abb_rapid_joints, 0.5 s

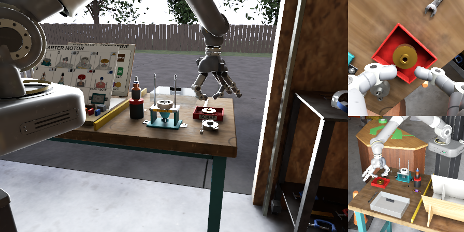R joints 23 48 14 79 -30 64 8, 691 -159 74, 0 0 -100, 85 -52 0, 28, tips 0 -27 158, 30 124 157, 0 25 160, -30 125 157. Torso joints 787. Base. Camera -167 -529 329, 79 50 -34, 54 -84 1
MoveAbsJ [22.9,47.6,13.7,79.1,-29.9,64.3,7.6], vmax, fine, tool0;
g_MoveTo 28.4;
Set_thumb [0.0,-27.2,157.8];
Set_index [30.3,124.4,157.3];
Set_middle [0.0,24.5,160.0];
Set_ring [-30.3,124.7,157.0];
Set_torso [787.4];
Set_base [0.0,0.0,0.0];

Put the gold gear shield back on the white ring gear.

MoveAbsJ [22.6,49.9,13.3,79.5,-29.4,60.9,9.0], vmax, fine, tool0;
g_MoveTo 27.7;
Set_thumb [0.0,-26.8,157.7];
Set_index [30.3,125.1,156.9];
Set_middle [0.0,24.1,160.3];
Set_ring [-30.3,124.8,157.2];
